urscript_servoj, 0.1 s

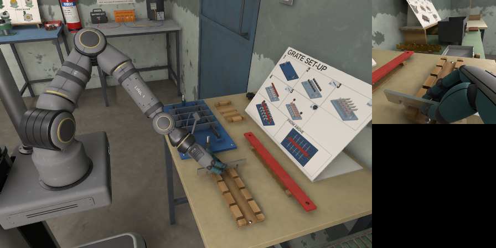R joints -61 53 -67 130 18 -10 108, 511 -118 891, 75 0 -67, 0 -100 0, 0, tips 13 31 104, 20 44 105, 6 44 105. Torso joints 524. Base. Camera 260 -592 1408, 23 79 -57, 96 -28 -1
servoj([-1.0573, 0.9176, -1.1693, 2.2755, 0.3177, -0.1783, 1.8931])
rq_move(254)
set_thumb([0.013, 0.031, 0.104])
set_index([0.020, 0.044, 0.105])
set_middle([0.006, 0.044, 0.105])
set_torso([0.524])
set_base([0.000, 0.000, 0.0000])

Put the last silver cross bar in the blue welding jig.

servoj([-1.1222, 0.8489, -1.2680, 2.2834, 0.2887, -0.1161, 1.8488])
rq_move(255)
set_thumb([0.014, 0.042, 0.100])
set_index([0.018, 0.037, 0.103])
set_middle([0.005, 0.039, 0.102])
